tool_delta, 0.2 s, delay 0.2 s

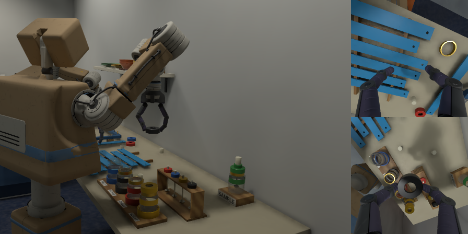R -78 272 1233, 1 100 0, 100 -1 -1, 47, tips 0 -31 145, 0 33 146. L -395 425 1607, 0 100 0, -81 0 59, 69, tips 0 43 146, 0 -43 147. Base. Camera 527, 1 18 98, 100 -4 0

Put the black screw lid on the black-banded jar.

R506485583501501442485t500543478i500439461 L499499501500500500501t500500500i500500500
